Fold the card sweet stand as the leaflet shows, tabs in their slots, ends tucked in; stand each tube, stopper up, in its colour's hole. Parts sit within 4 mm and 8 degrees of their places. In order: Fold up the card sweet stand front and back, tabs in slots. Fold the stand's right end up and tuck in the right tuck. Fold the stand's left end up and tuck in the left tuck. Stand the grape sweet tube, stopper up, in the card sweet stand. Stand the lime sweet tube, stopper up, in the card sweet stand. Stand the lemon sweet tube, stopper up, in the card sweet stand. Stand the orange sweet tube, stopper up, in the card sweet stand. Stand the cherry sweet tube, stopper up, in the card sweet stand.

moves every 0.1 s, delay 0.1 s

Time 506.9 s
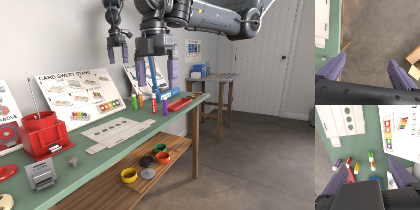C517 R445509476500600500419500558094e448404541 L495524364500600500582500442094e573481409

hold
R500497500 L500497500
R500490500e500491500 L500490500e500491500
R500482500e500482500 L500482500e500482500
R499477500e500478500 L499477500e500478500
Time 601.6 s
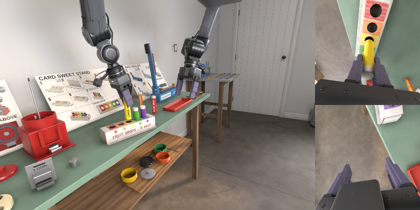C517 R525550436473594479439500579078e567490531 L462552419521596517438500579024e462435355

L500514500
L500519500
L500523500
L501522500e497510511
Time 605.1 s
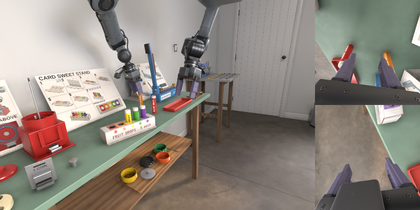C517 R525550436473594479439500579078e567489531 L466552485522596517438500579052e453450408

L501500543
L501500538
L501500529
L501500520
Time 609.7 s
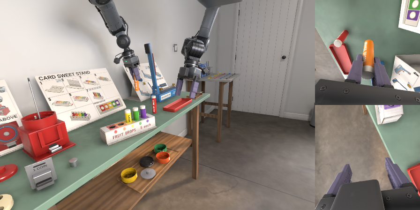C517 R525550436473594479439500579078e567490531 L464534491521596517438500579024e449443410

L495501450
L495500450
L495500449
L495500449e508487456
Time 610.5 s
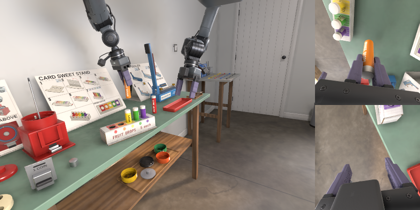C517 R525550436473594479439500579078e567489531 L459534449521596517438500579024e454435369

L495500450
L495501450
L496506454
L496513461
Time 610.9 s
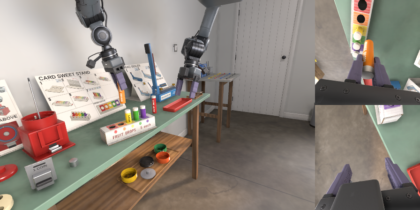C517 R525550436473594479439500579078e567489531 L456535424522596517438500579024e462429353

L498523477
L499531492
L500530500
L500524500
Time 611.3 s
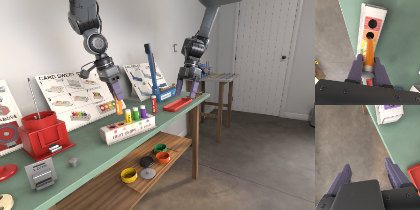C517 R525550436473594479439500579078e567489531 L455544413522596517438500579024e464430350

L500513499
L500504500
hold
hold
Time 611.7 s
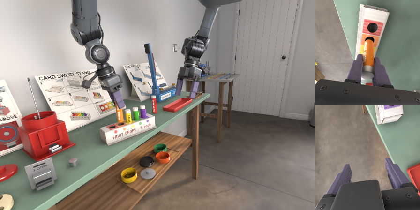C517 R525550436473594479439500579078e567489531 L455551413522596517438500579024e464433352

L499506500e497501504
L498512501e496505507
L498513502e497505506
L500514500
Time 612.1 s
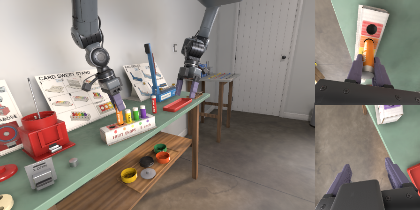C517 R525550436473594479439500579078e567489531 L454554413522596517438500579024e463434354

L500518500
L501523500
L500522500
L500518499
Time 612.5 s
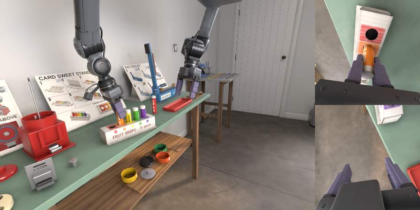C517 R525550436473594479439500579078e567489531 L454562413522596517438500579024e462439358

L500510500
hold
hold
hold
L500500500500500500528
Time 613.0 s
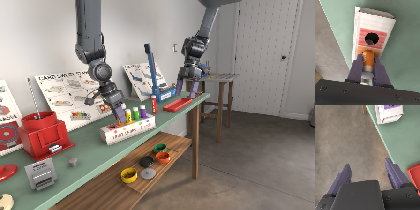C517 R525550436473594479439500579078e567489531 L454567413521596517438500579024e462442360

hold
hold
hold
hold
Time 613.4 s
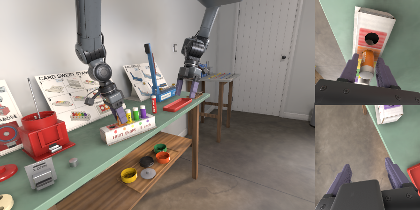C517 R525550436473594479439500579078e567489531 L454567413522596517438500579048e462442360

hold
L500498500
L500489500
L500478501
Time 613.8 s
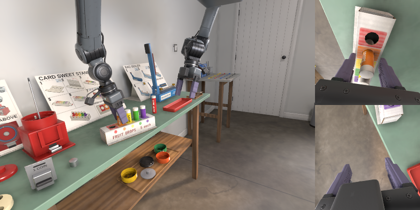C517 R525550436473594479439500579078e567489531 L454566413522596517438500579052e462442360

L502469505
L506467512
L514478528
L521493541
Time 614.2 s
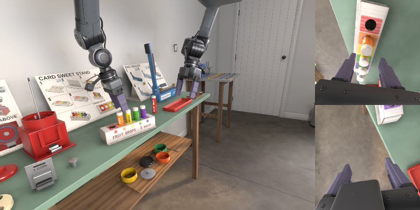C517 R525550436473594479439500579078e567489531 L456553417521596517438500579052e462435355

L524500548e488512524
L524500547
L523500546
L524501546
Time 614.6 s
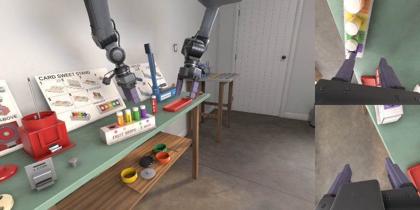C517 R525550436473594479439500579078e567490531 L467552437521596517438500579052e458440364

L524501547
L523500547
L523500547e495515539
L523500546e496514541
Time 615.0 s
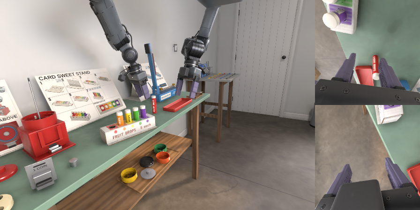C517 R525550436473594479439500579078e567490531 L478552458522596517438500579052e455449380

L521500542e499513538
L519500536e501511533
L515500528
L510500520
